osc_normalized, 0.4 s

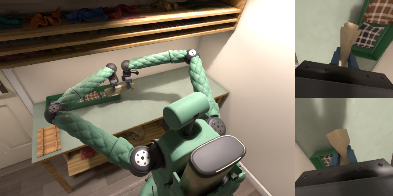R 774 45 167, -1 -1 -100, -100 5 1, 21. L 780 169 167, 0 0 -100, 100 -5 0, 22. Base. Camera -263 420 1045, 64 -36 -68, -45 -89 4

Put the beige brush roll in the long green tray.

[0.117, 0.155, 0.001, 0.000, -0.008, -0.010, 0.63, 0.124, 0.160, -0.003, -0.004, 0.007, -0.014, 0.62, 0.000, 0.000, 0.000]
